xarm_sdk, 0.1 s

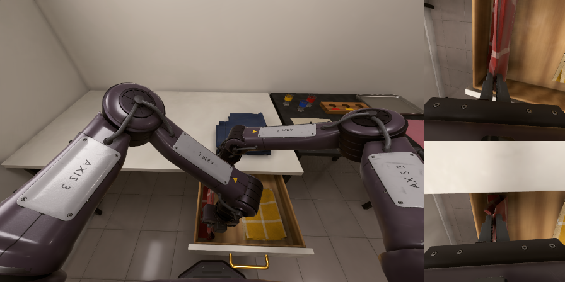R 479 -5 794, 0 29 -96, -2 -96 -29, 6. L 304 1 795, 0 29 -96, -2 -96 -29, 5. Base. Head 0 46. Camera 137 -1 1405, 69 0 -72, 0 -100 0
right.set_servo_cartesian([479.3, -4.9, 794.1, -163.1, 0.1, -1.3])
right.set_gripper_position(44)
left.set_servo_cartesian([303.5, 0.5, 794.9, -163.1, 0.2, -1.4])
left.set_gripper_position(39)
base.move(0.0, 0.0, 0.0)
head.move(0.1, 45.8)

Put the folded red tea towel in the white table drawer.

right.set_servo_cartesian([479.2, -15.4, 786.5, -164.0, -0.4, -1.3])
left.set_servo_cartesian([303.4, -10.1, 787.4, -164.1, 0.2, -1.4])
base.move(0.1, 0.2, 0.0)
head.move(0.1, 45.9)
